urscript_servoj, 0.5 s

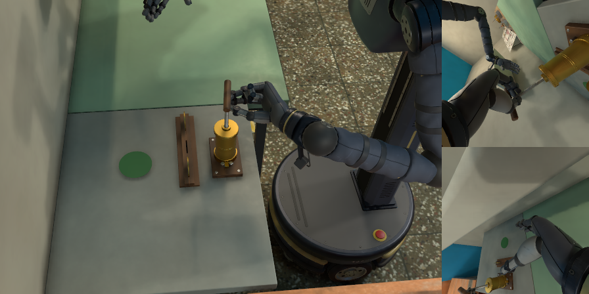R joints 38 34 -27 105 -117 58 -93, 600 -81 254, 7 96 -28, 91 -18 -38, 96, tips 15 -12 123, 21 106 124, 4 106 125, -13 107 122, -28 104 102. L joints -15 27 15 127 95 -49 -146, 474 221 203, 98 -19 -2, 19 98 6, 4, tips 16 -39 123, 23 -58 125, 7 -57 124, -10 -43 57, -21 -40 53. Torso joints 722. Camera 593 1014 1057, -8 -62 -78, -99 11 1
servoj([0.6558, 0.5906, -0.4736, 1.8322, -2.0485, 1.0129, -1.6263]) # right
rq_move(0) # right
set_thumb([0.015, -0.012, 0.123]) # right
set_index([0.021, 0.106, 0.124]) # right
set_middle([0.004, 0.106, 0.125]) # right
set_ring([-0.013, 0.107, 0.122]) # right
set_little([-0.028, 0.104, 0.102]) # right
servoj([-0.2556, 0.4690, 0.2556, 2.2187, 1.6525, -0.8610, -2.5460]) # left
rq_move(244) # left
set_thumb([0.016, -0.039, 0.123]) # left
set_index([0.023, -0.058, 0.125]) # left
set_middle([0.007, -0.057, 0.124]) # left
set_ring([-0.010, -0.043, 0.057]) # left
set_little([-0.021, -0.040, 0.053]) # left
set_torso([0.722])

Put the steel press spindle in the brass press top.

servoj([-0.0200, 0.6056, 0.2043, 1.8929, 2.0472, -1.2918, -2.7817]) # left
rq_move(255) # left
set_thumb([0.017, -0.051, 0.117]) # left
set_index([0.022, -0.052, 0.122]) # left
set_middle([0.006, -0.049, 0.120]) # left
set_ring([-0.011, -0.042, 0.056]) # left
set_little([-0.020, -0.040, 0.053]) # left
